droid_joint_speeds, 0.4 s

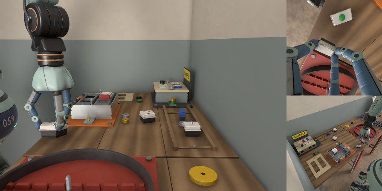R joints 30 21 134 11 20 -38, 286 -176 65, 0 0 -100, 100 -3 0, 27, tips 0 -46 147, 7 5 147, -7 5 147. Torso joints 288. Base. Camera 464 -718 271, 8 97 -24, 100 -8 0

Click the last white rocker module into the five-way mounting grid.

[-0.49, -0.34, -0.04, -0.22, 0.35, 0.73, 0.92, 0.000, 0.000, 0.000, 0.000, 0.000, 0.000, 0.000, 0.000, 0.000, 0.000, 0.000, 0.000, 0.000]
